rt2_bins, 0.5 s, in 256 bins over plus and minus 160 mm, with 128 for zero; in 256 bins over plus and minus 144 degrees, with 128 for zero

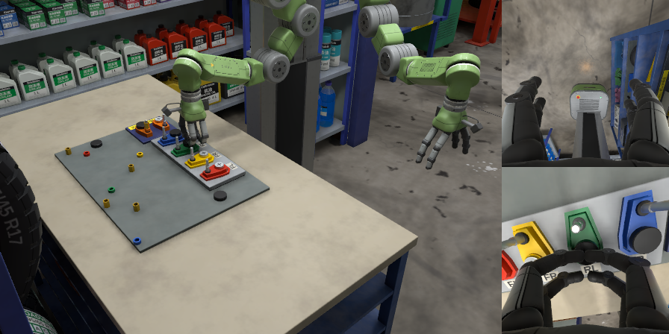R 113 -492 47, 0 -3 -100, -100 8 -1, 0, tips 18 -8 127, 18 6 126, -18 10 130, -18 -10 130. L 600 60 76, 0 0 -100, 0 -100 0, 126, tips 18 74 147, 18 -74 147, -18 -74 147, -18 74 147. Base. Camera 1335 -1005 826, -72 42 -55, 51 86 -1

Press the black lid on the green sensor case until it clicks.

0 128 128 123 128 128 128 255 128 136 123 128 115 120 128 114 119 128 141 119 128 129 128 128 128 128 0 128 128 128 128 128 128 128 128 128 128 128 128 128 128 128
